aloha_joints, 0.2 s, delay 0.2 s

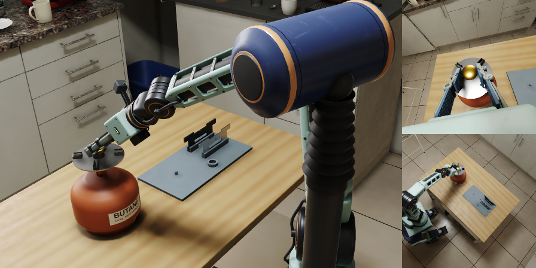R joints -135 -5 -109 118 150 -12 29, 563 229 237, 71 29 -64, 38 -93 0, 40. Torso joints 227. Base. Camera -485 600 894, 73 -46 -51, -56 -83 -4
[-2.364, -0.082, -1.903, 2.061, 2.617, -0.206, 0.504, 0.29, 0.227, 0.000, 0.000, 0.000]

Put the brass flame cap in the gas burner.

[-2.350, -0.104, -1.875, 2.068, 2.487, -0.208, 0.623, 0.38, 0.228, 0.000, 0.000, 0.000]
